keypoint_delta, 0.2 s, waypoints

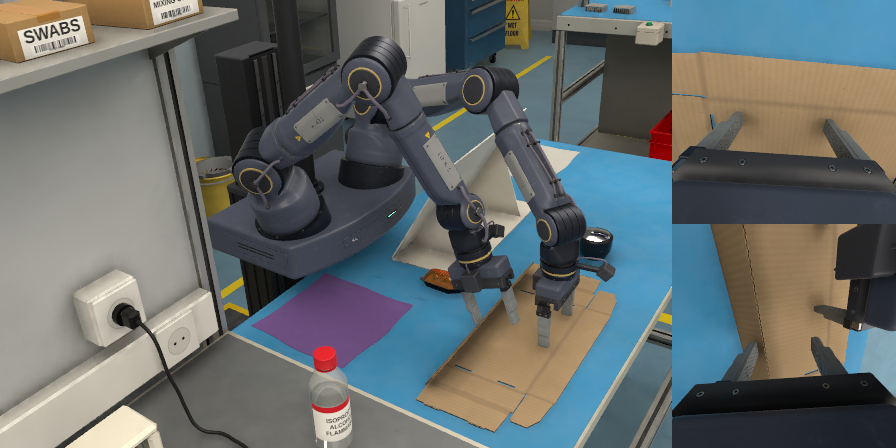R 240 821 1119, 27 94 -20, 76 -34 -56, 71. L 365 865 1140, 2 100 -1, -60 0 -80, 109. Base. Camera 880, -4 47 88, 100 8 0

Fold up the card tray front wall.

R506507495506499496499500501 L493521501498505507504494513 B500500500
